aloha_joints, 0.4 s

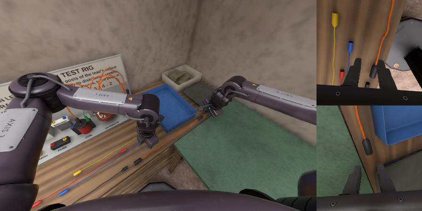R joints 89 64 -100 101 -68 -19 -165, 537 -344 112, 33 -11 -94, 90 35 27, 29. L joints 94 17 -103 114 -83 -2 -45, 358 42 111, 2 10 -99, -78 -62 -8, 29. Torso joints 740. Base. Head -3 48. Camera 134 -6 649, 66 -4 -75, -6 -100 0
[1.647, 0.289, -1.806, 1.986, -1.452, -0.032, -0.780, 0.26, 1.556, 1.117, -1.741, 1.766, -1.180, -0.333, -2.876, 0.26, 0.740, 0.000, 0.000, 0.000, -0.058, 0.839]

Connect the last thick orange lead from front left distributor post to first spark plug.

[1.725, 0.132, -2.056, 1.920, -1.364, 0.216, -0.847, 0.26, 1.540, 0.953, -1.849, 1.686, -1.183, -0.473, -2.927, 0.26, 0.737, 0.000, 0.000, 0.000, -0.059, 0.839]
